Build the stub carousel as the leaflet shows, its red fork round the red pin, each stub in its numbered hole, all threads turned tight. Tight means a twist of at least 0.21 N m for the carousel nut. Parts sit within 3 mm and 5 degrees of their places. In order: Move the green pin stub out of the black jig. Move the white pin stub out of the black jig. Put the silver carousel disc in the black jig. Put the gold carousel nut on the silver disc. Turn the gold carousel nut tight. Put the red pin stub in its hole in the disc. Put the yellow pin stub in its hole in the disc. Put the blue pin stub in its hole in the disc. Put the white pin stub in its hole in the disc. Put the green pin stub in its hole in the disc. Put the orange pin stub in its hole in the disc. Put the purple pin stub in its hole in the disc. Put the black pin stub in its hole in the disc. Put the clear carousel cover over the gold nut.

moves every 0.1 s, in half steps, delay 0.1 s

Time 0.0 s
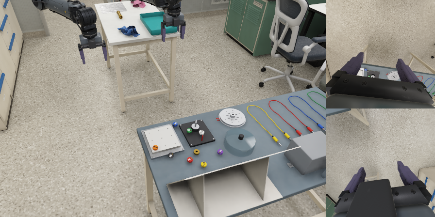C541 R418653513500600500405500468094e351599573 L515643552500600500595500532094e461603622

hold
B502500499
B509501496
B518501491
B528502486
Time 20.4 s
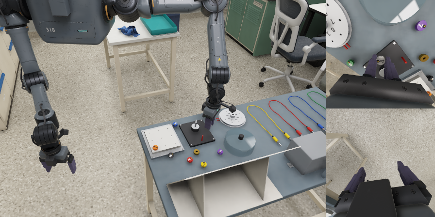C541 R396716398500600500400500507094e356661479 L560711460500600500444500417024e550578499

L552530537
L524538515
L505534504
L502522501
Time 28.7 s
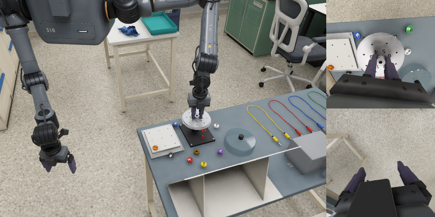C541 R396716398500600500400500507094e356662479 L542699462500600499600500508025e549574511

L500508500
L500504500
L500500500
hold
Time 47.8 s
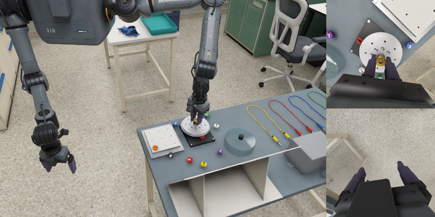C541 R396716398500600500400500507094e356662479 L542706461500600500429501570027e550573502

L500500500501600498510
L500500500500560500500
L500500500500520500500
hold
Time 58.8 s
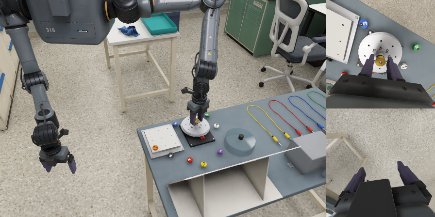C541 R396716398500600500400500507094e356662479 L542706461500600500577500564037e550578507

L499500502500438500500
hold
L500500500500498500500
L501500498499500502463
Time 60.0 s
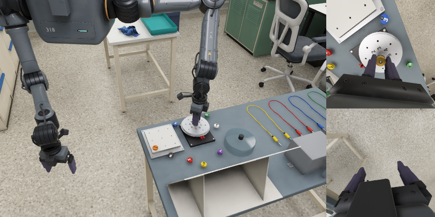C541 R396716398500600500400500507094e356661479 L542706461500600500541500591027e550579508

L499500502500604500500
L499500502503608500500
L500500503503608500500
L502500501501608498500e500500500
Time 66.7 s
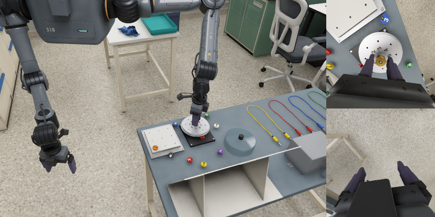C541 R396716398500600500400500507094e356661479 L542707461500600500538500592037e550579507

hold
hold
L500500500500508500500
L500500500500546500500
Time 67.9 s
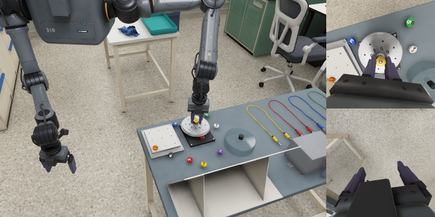C541 R396716398500600500400500507094e356662479 L542707461500600499598500479027e550577505

L500500500500608500500e500500500
L500500500500608500500
L500500500501608498500
L500500500501608498500
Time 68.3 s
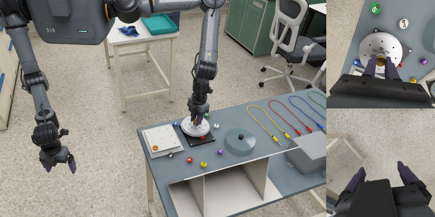C541 R396716398500600500400500507094e356662479 L542707461500600500551500414027e550576504

L500500500500608500500
L500500500500608500500
L500500500500608500500e500502500
L500500500501608498500
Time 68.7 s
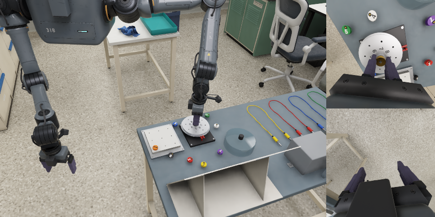C541 R396716398500600500400500507094e356662479 L542707461500600500471500404027e550575503

L500500500501606498500
L500500500502608501500
L500500500502608501500
L500500500500608500500
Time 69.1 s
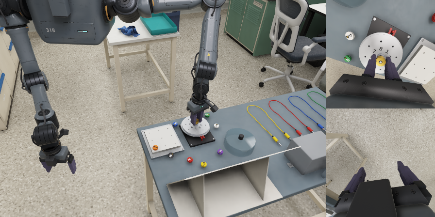C541 R396716398500600500400500507094e356662479 L542707461500600500410500456027e550575502

L500500500500608500500
L500500500500608500500e500502500
L500500500500608500500
L500500500500606500500
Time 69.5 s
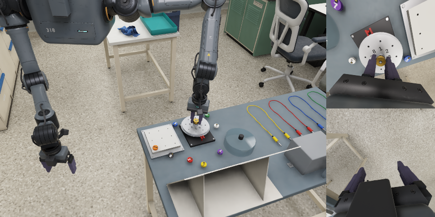C541 R396716398500600500400500507094e356662479 L542707461500600500407500537027e550574501

L500500500500606500500
L500500500500608500500
L500500500500602500510
L500500500500562500500
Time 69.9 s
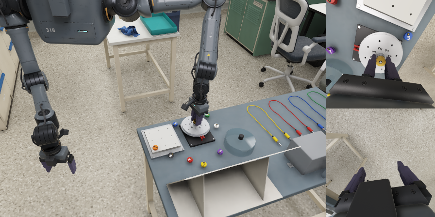C541 R396716398500600500400500507094e356662479 L542707461500600500464500593027e550574500

L500500500500520500500
hold
hold
hold
L500500500500460500500
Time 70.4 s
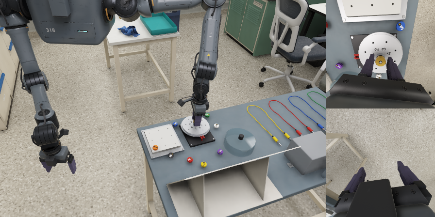C541 R396716398500600500400500507094e356662479 L542707461500600500491500600037e550573500

L500500500500420500500e501506508
L500500500500408500500
L500500500498406499500
L499500502500406500500
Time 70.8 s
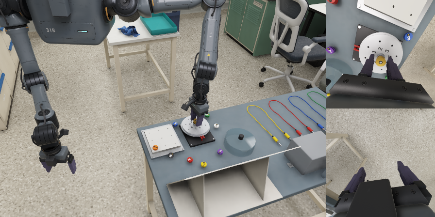C541 R396716398500600500400500507094e356662479 L542707461500600500446500584037e550574501

L498500499500406500500
L500500500500406500500
L500500500500406500500
L500500500500406500500
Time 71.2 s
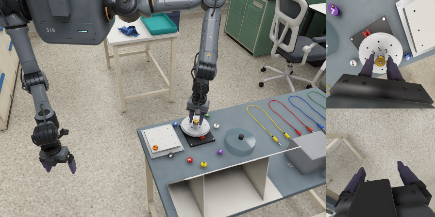C541 R396716398500600500400500507094e356662479 L542707461500600500404500527037e550574501

L500500500500406500500e501506508
L500500500500406500500
L500498500500406500500
L500500500500406500500
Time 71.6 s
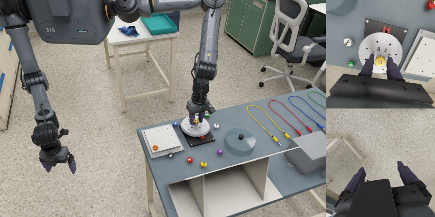C541 R396716398500600500400500507094e356662479 L542707461500600500410500456037e550575502

L500500500498412499500
L500500500500446500500
hold
hold
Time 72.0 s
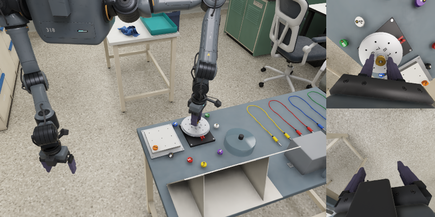C541 R396716398500600500400500507094e356662479 L542707461500600500450500413037e550575503

L500500500500500500463
L500500500
hold
hold
hold
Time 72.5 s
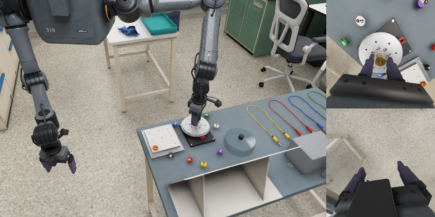C541 R396716398500600500400500507094e356662479 L542707461500600500451500413037e550575503

hold
L500500500500508500500
L500500500500542500500
L500500500500580500500
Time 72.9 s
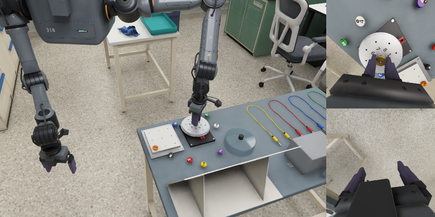C541 R396716398500600500400500507094e356662479 L542707461500600500449500414027e550575503

L498500499500596500500e500502500
L498500499500600500500
L498500499500600500500
L498500499500598500500
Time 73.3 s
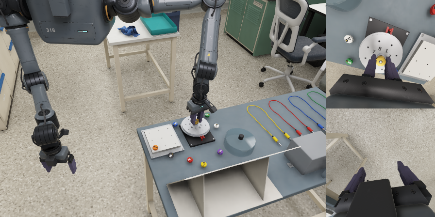C541 R396716398500600500400500507094e356662479 L542707461500600500406500465026e550575502

L498500499500598500500
L498500499500600500500
L498500499500600500500
L498500499500602500500e500502500
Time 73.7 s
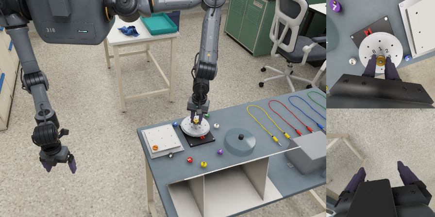C541 R396716398500600500400500507094e356662479 L542707461500600500408500539027e550574501

L500500500500602500500
L502500501501594498510
L502500501501558498510
hold
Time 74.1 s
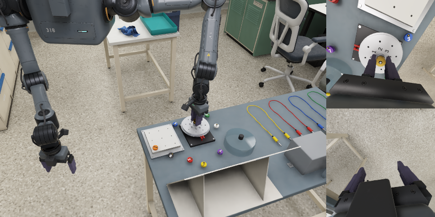C541 R396716398500600500400500507094e356662479 L542707461500600500459500591027e550574500

L500500500500504500500
hold
hold
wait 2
L498474499500498500497
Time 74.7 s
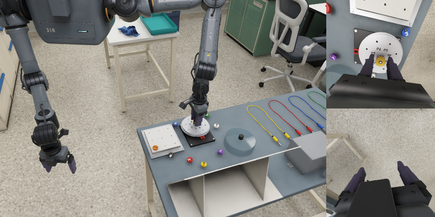C541 R396716398500600500400500507094e356662479 L542707461501600500467500595037e550574500

L498448493500494500500
L496438470500486500500
L489444443500480500500
L481472421500476500500
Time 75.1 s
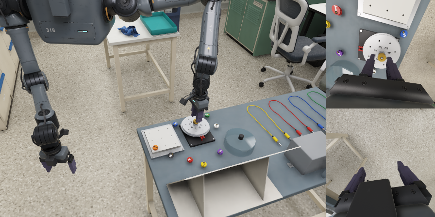C541 R396716398500600500400500507094e356662479 L541698458501600500462500593034e549569503

L478502407500476500500
L479518402500476500500
L479520402500476500500
L479520405500474500500
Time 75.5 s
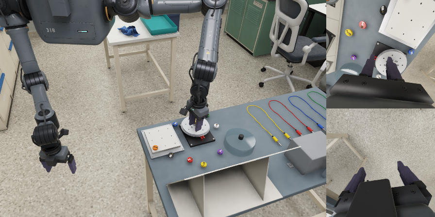C541 R396716398500600500400500507094e356662479 L537696439500600500446500584034e550579494

L479524405500474500500
L483542416500476500500
L485558434500478500500
L492558464498484499500
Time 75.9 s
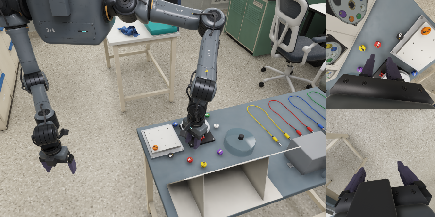C541 R396716398500600500400500507094e356662479 L533702419500600501431499572034e547595479

L498546487498490499500e488524477
L501526498e495508490
Le500498497
hold
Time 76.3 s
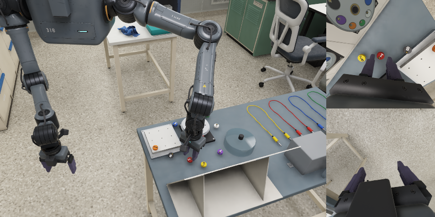C541 R396716398500600500400500507094e356662479 L531712413500600500425500566034e544602473

hold
hold
hold
hold
L502518501
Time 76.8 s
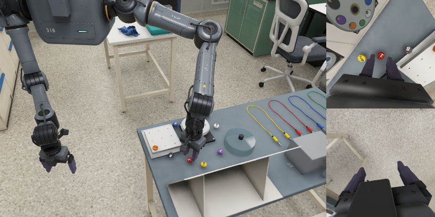C541 R396716398500600500400500507094e356662479 L531712414500600500425500566034e544601473

L502536501
L499536502
L500526500500500500466
L500514500
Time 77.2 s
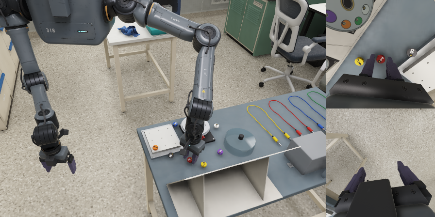C541 R396716398500600500400500507094e356662479 L531719414500600500425500566034e543604472

hold
hold
L502500501
hold
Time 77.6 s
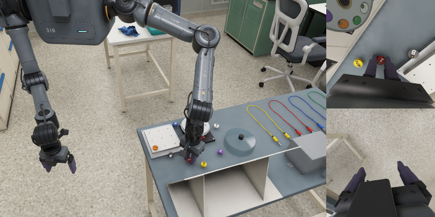C541 R396716398500600500400500507094e356662479 L531720414500600500425500566024e542605471

L500496500
L500476503500496500500
L503454508500488500500
L511450533500468500500
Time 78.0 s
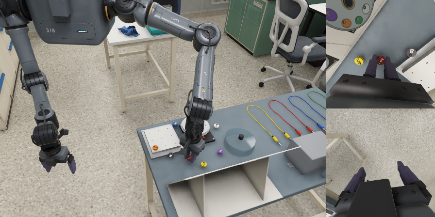C541 R396716398500600500400500507094e356662479 L531716414500600500423500564024e543604472

L516454558500448500500
L518462574500440500500
L518468577499438502500
L520470578500438503500
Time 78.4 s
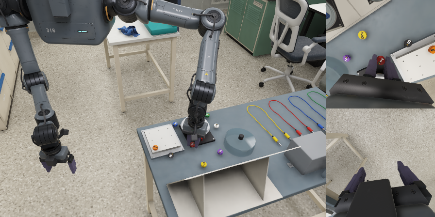C541 R396716398500600500400500507094e356662479 L535707427501600500405501530024e548593483

L521472579502438501500
L520472578500438500500
L517478573500442500500
L512500550500458500500
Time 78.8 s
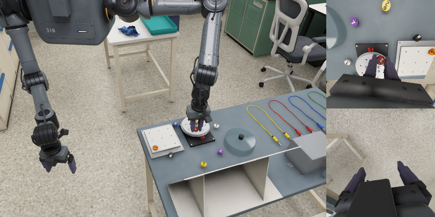C541 R396716398500600500400500507094e356662479 L540700445500600499402500482024e550579495

L506520524500476500500
L502518507
L500506503500498500500
hold
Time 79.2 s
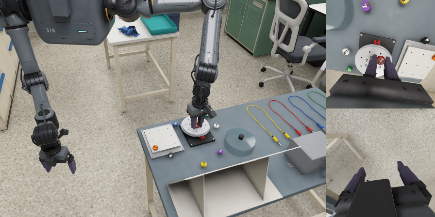C541 R396716398500600500400500507094e356662479 L541703450500600500406500467024e550576497

hold
hold
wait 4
L501518496
L504536493
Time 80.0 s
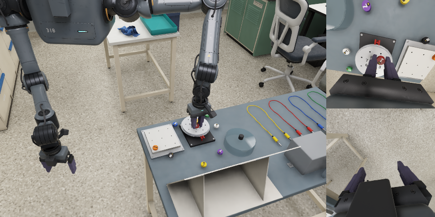C541 R396716398500600500400500507094e356662479 L541703450500600500406500467024e550576497

L503534497
L501522498
L500516500
L500514500
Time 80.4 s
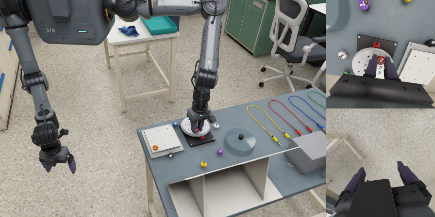C541 R396716398500600500400500507094e356662479 L541709449500600500406500467024e550580494

L502510501
hold
hold
L500500500
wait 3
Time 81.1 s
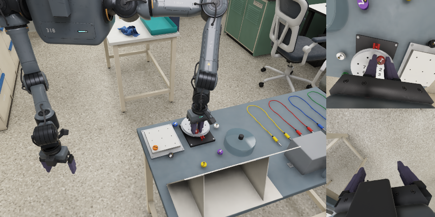C541 R396716398500600500400500507094e356662479 L541711449500600500406500467024e550582494

L500500500500500500510
hold
hold
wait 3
L500492500500498500500
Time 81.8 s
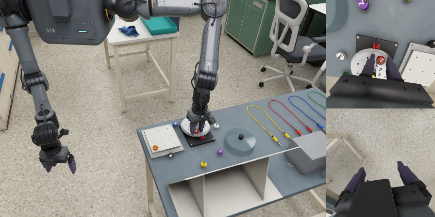C541 R396716398500600500400500507094e356662479 L541711449500600500406500467034e550582494

L500470497500496500500
L503458484500486500500
L507468458500462500500
L507486437500444500500
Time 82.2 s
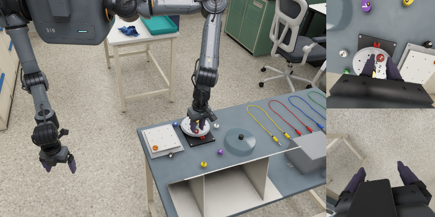C541 R396716398500600500400500507094e356662479 L541707448500600500407500464034e550579495

L505502427500438500500
L507508424500438500500
L509510426500438500500
L509510426500436500500
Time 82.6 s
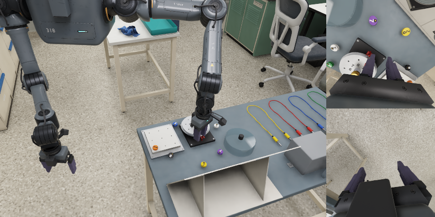C541 R396716398500600500400500507094e356662479 L543705432500600500434500425034e550587489

L507510427500436500500
L507510427500438500500
L508512430500440500500
L507518440500448500500
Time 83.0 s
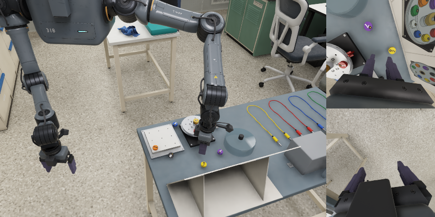C541 R396716398500600500400500507094e356662479 L545707416500600500477500403034e546597478

L503526466500466500500
L502526486500482500500
L501516498501492498500
hold
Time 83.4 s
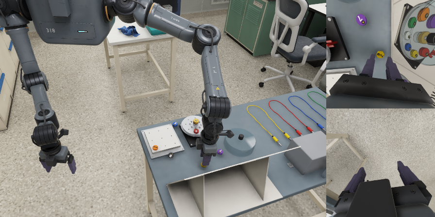C541 R396716398500600500400500507094e356662479 L546712407499600500505500400034e542605470

L500500500498500499500
hold
hold
hold
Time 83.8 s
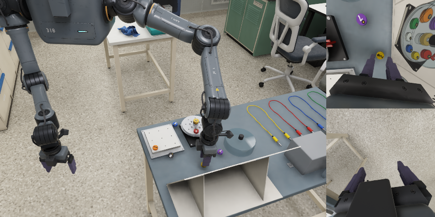C541 R396716398500600500400500507094e356662479 L546712407500600500507500400034e542605470

hold
L502518501
L503536503
L500536503
L502526501
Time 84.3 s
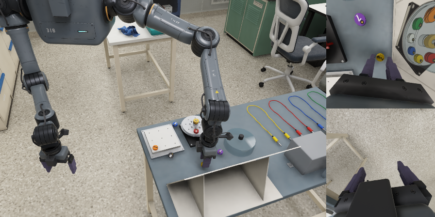C541 R396716398500600500400500507094e356662479 L546716408500600500506500400034e541607469

L502514501
L500504500
hold
L501498498500500500466
hold
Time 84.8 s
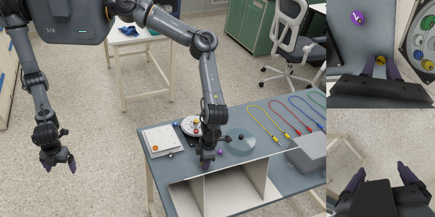C541 R396716398500600500400500507094e356662479 L546720408500600500506500400034e540609469

L500500500
hold
hold
hold
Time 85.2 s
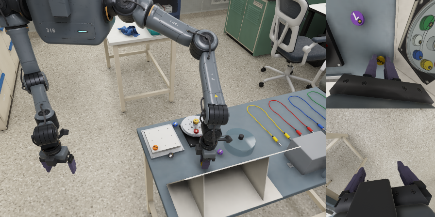C541 R396716398500600500400500507094e356662479 L546720408500600500506500400023e540609469

L499496502
L499474504
L497450513
L487446542
L477458575
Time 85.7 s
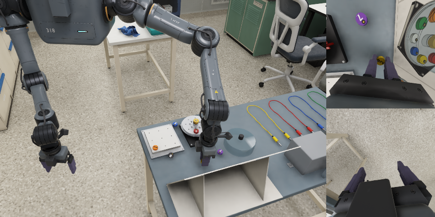C541 R396716398500600500400500507094e356662479 L546714409500600500506500400023e543605471

L471468594
L469470597
L470470596
L473472596500498503500
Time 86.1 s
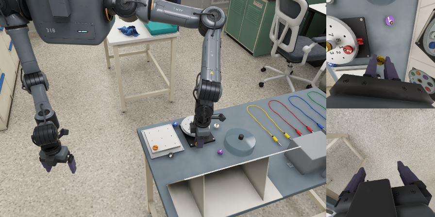C541 R396716398500600500400500507094e356662479 L540706428501600500506500400023e549590486

L471474594e504432551
L472478590e499442547
L480498562
L491520535
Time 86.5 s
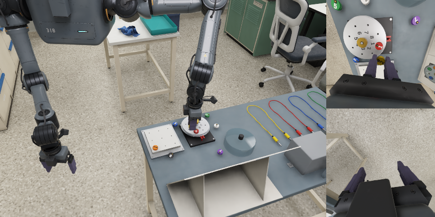C541 R396716398500600500400500507094e356662479 L534700448500600499507500400023e550575497

L495518512
L499506502
hold
hold
L500500500
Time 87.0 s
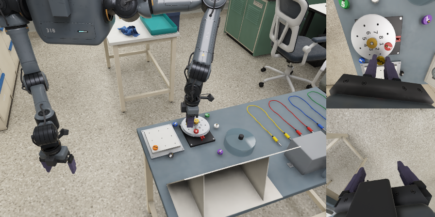C541 R396716398500600500400500507094e356662479 L533703453500600500507500400023e550575497

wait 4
L504518501
L506534502498500499500
L503532503
L502522501
